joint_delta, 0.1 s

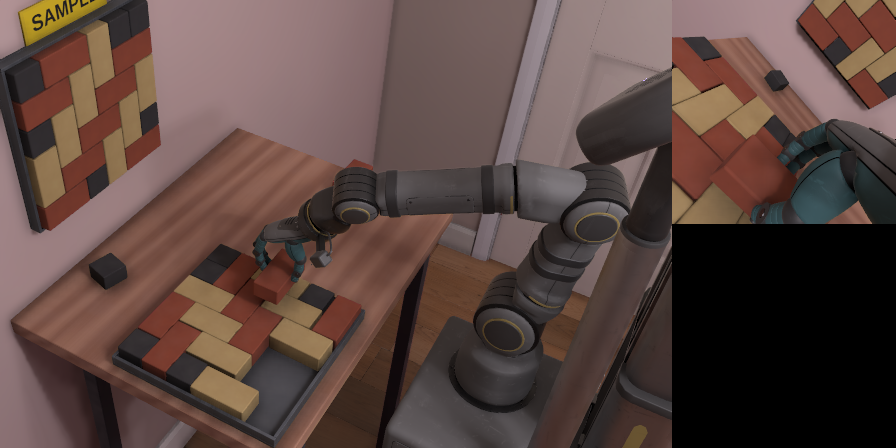R joints -1 -19 22 121 -11 42 29, 402 141 93, 2 0 -100, 100 2 2, 38, tips 13 13 104, 18 64 105, 4 64 105. Torso joints 358. Base. Camera -24 886 940, 31 -69 -66, -88 -47 7

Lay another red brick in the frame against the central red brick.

R494489620487466549645485t502525494i500485496m500490497 B500500500
